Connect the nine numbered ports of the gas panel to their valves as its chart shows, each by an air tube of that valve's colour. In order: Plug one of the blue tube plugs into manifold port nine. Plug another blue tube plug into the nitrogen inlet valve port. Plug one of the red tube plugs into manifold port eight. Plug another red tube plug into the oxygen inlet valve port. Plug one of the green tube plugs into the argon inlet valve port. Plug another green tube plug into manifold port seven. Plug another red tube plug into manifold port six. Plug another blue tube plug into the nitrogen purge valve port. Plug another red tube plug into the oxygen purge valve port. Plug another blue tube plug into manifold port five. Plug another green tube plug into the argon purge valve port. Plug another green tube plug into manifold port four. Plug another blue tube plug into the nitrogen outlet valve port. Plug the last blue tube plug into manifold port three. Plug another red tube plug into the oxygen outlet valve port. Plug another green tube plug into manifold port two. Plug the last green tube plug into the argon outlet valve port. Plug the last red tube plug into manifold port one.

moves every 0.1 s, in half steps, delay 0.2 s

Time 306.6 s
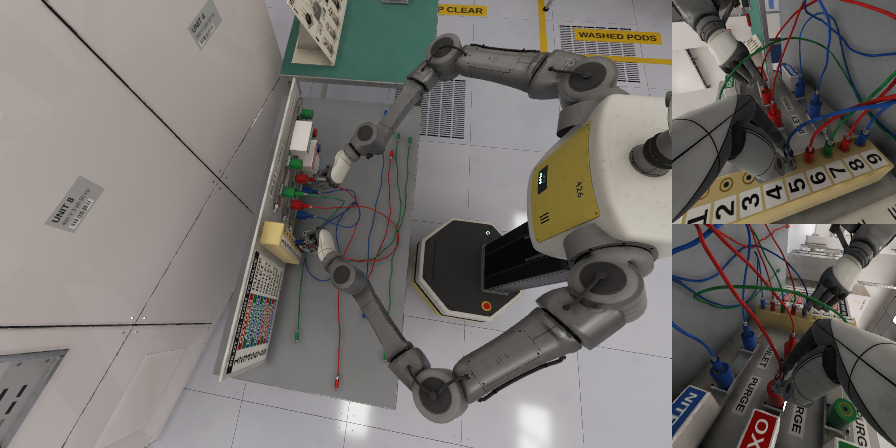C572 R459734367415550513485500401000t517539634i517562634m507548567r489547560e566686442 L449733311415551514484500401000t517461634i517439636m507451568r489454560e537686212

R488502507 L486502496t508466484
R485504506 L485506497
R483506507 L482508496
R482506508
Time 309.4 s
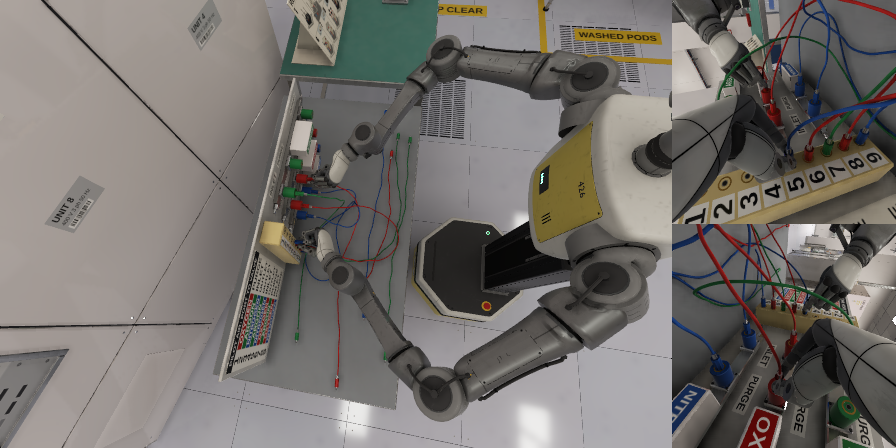C572 R457734368415550513485500401000t517539634i518562634m507548567r489547560e565686441 L449734311415551515483500401000t517461634i517439637m507451568r489454560e537686213

Rt504532485 L479496496t504466484
Rt504532485 L479492496t504467484
Rt504532485 Lt504467484
R490500506t504532485 Lt504467484
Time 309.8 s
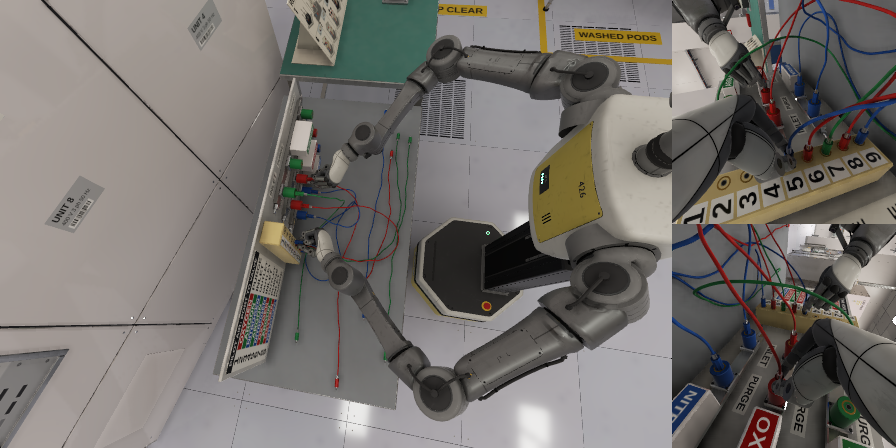C572 R457734368415550513485500401000t517539634i518562634m507548567r489547560e565686441 L448734311415551515483500401000t517460634i517439637m507451568r489454560e537687213

Rt504532485 L485506494t504467484
Rt504532485 L488510495t504467484
Rt504532485 Lt504467484
Rt504532485 L486506496t504467484
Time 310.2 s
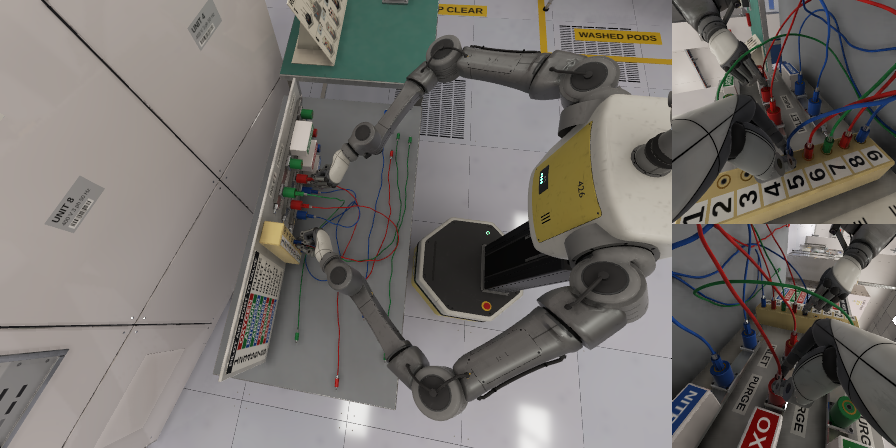C572 R457734368415550513485500401000t517539634i518562634m507548567r489547560e565686441 L448734311415550515483500401000t517460634i517438637m507451568r489454560e537686213

Rt504532485 L486500496t504467484
Rt504532485 L486496496t504466484
Rt504532485 L486496496t504467484
Rt504532485 Lt504467484
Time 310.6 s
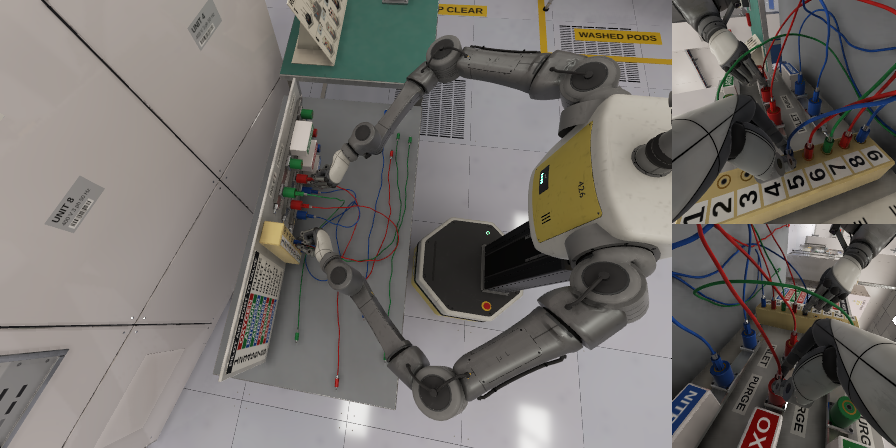C572 R457734368415550513485500401000t517539634i518561634m507548567r489547560e565687441 L448734311415550515483500401000t517461634i517439637m507451568r489454560e537686213

Rt504532485 L488500495t504467484
Rt504532485 L488502495t504467484
Rt504532485 Lt504467484
Rt504532485 Lt504467484
Rt504532485 Lt504467484
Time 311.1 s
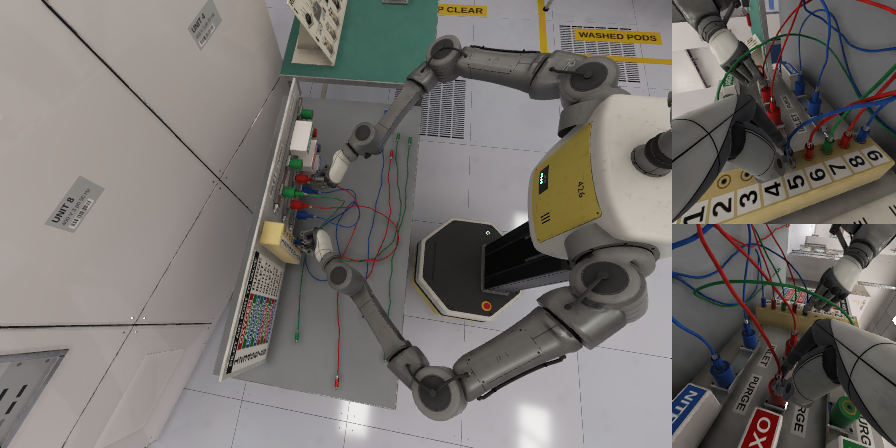C572 R457734368415550513485500401000t517539634i518562634m507548567r489547560e565686441 L448734311415551515483500401000t517461634i517439637m507451568r489454560e537686213

Rt504532485 Lt504467484
R488498507t504532485 L485502494t504467484
R486498508t504532485 L484502495t504467484
R484500509t504532485 Lt504467484
Rt504532485 L484502495t504467484
R486500508t504532485 L485502494t504467484
R491498505t504532485 L491500496t504467484
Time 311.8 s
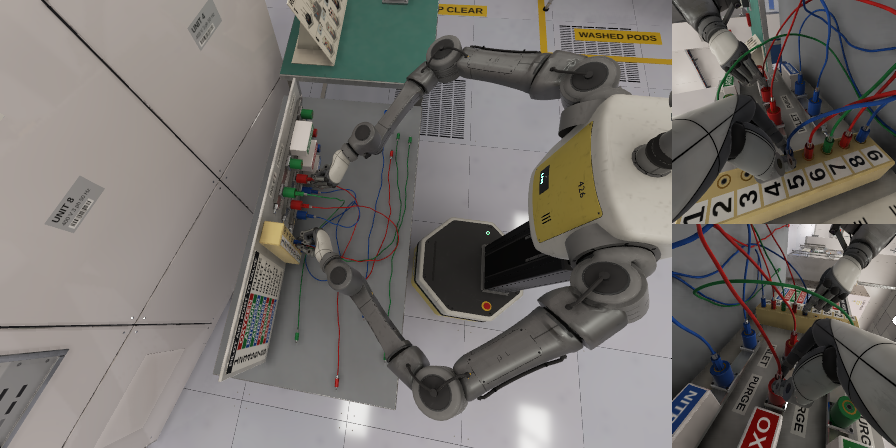C572 R457734368415550513485500401000t517539633i518562634m507548567r489547560e565687441 L447734311415550515483500401000t517460634i517438637m507451568r489454560e537686213

R499498503t504532485 L497500495t504467484
R503498501t504532485 L502500495t504467484
R504498500t504532485 L503500496t504467484
Rt504532485 L503500496t504467484
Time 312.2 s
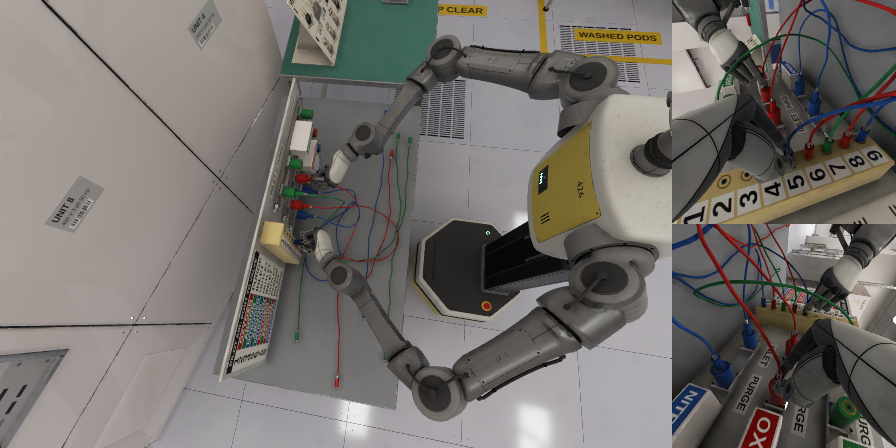C572 R457734368415550513485500401000t517539634i518562634m507548567r489547560e566686442 L448734311415550515483500401000t517461634i517438637m507451568r489454560e537686213

Rt504532485 Lt504466484
Rt503527489i505476489 Lt504466484
Rt502519493i503483493m500501499r500500499 Lt504466484
Rt501511497i502490497 Lt502479492i504524490
Rt500502499i500498499m500499500r500500501 Lt500496499i500504499
Rt500500499i500500499m500499501r500500501 Lt500501500i499500500
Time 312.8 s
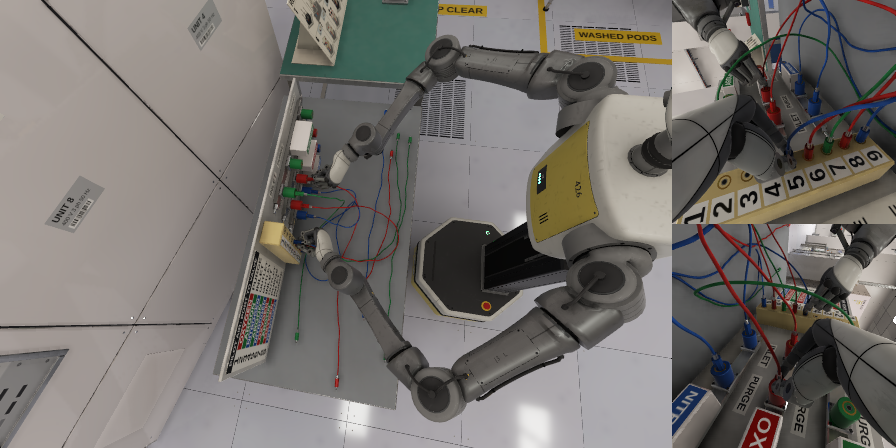C572 R457735368415550513484500401000t517539634i517562634m507549567r489547560e566686442 L448734311415550514483500401000t517461634i517439637m507451568r489454560e537686212

Li499500500
Rt500500499i500499500 L501500497t500501499i500500499
Rt500499500i499500500 Lt500501500
Rt500496500i500503500 Lt499504500i499498499
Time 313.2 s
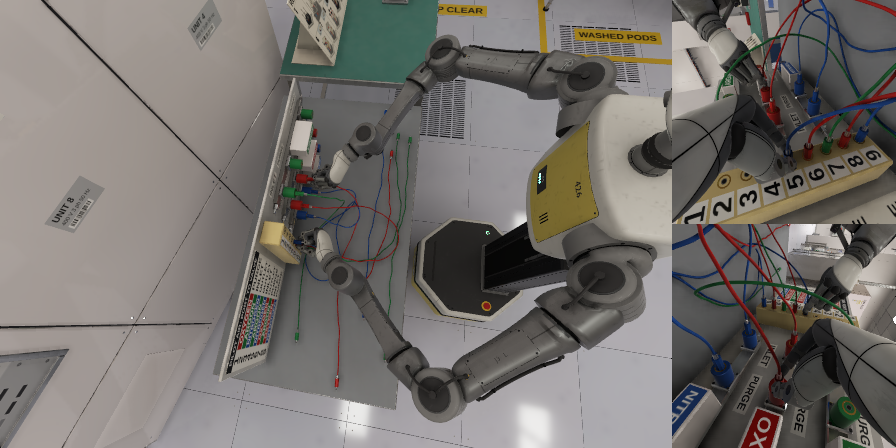C572 R458734368415550514484500401003t516537633i517564634m507548567r489547561e566687442 L448734310415550514484500401003t516462634i517436637m507451568r489454560e537686212

Ri500503500 Lt499507500i499494498m500500502r500502504
Lt499506500i499493498m500501508r500503507
Rt500498501i500502501m500501504r500498504 Lt500503500i500496499m500501505r500503507
Rm500499504r500499505 Li500500501m499501507r500501506
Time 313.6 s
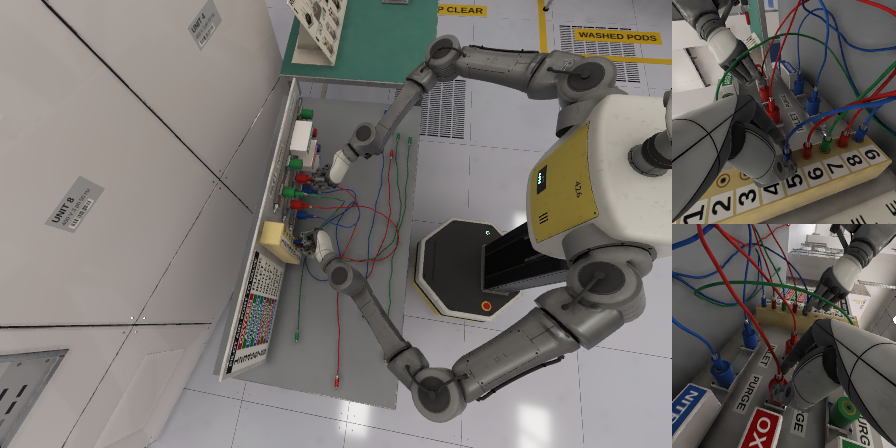C572 R458734368415550514484500401008t516534633i517567635m507548567r489547561e566686442 L448734310415550514484500401010t516468634i516431635m507452569r489455562e537687212

R501498502m500499508r500499506 Lt500499500m499500506r500500504
R509492500i499500500m500499504r500499506 L509492500i500502500r500499503
R529478495i499500500m500498505 L528478496
R553468500500506500500m500499504r500499503 L549468484502496499500m500500501
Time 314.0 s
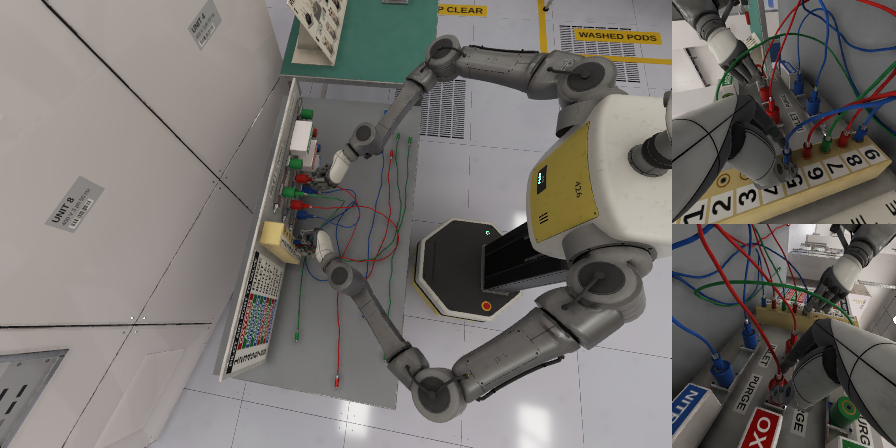C572 R457734368415550514484500401010t515532634i517569636m507547574r489545567e566686442 L448734310415550514484500401012t515469634i516429636m507453578r489457570e537686212

R573468519497516499500r500499502 L566468463503484496500
R579478538496528497500e540486542 L569474443503474496500m500500501
R573488553495534496500m500501502 L562486431503466496500e548502450
R565496560495538496500 L553496427504462495500
